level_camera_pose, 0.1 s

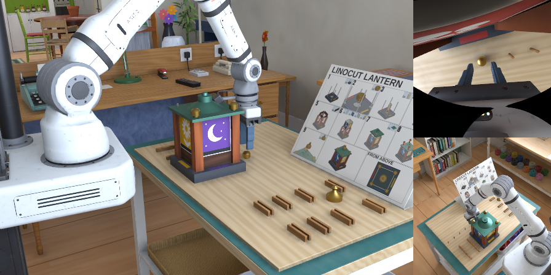R 104 490 1343, 0 100 0, -32 0 95, 41. Base. Camera 1368, -1 33 94, 100 3 0
R526622586500600500468500595041 B500500500

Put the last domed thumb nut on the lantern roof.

R526626585500600500468500595041
